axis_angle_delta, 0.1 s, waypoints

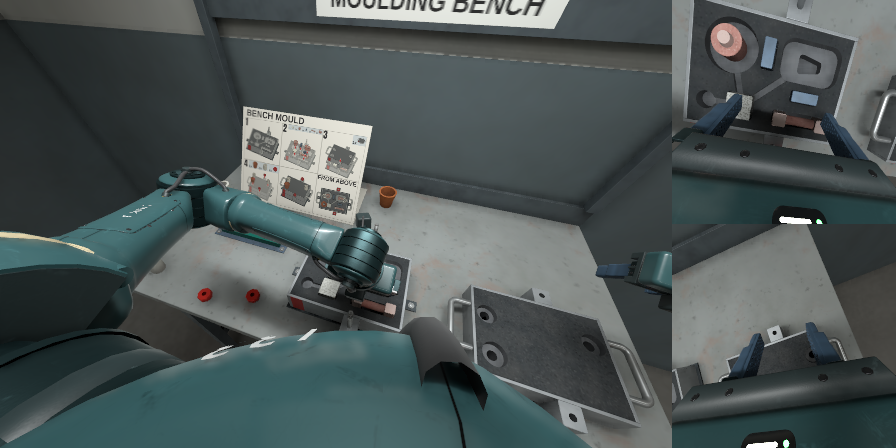R 460 -382 214, 56 -8 -82, -14 -99 0, 58. L 355 55 125, 34 1 -94, 0 -100 -1, 108. Base. Camera 104 25 582, 63 22 -74, 33 -95 0

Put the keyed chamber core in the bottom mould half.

right position: 0.0 0.1 0.0; rotation: -0.63 0.12 0.77 0.6
left position: 2.2 4.6 0.5; rotation: 0.01 -0.39 0.92 0.8
base: -0.1 0.0 0.0
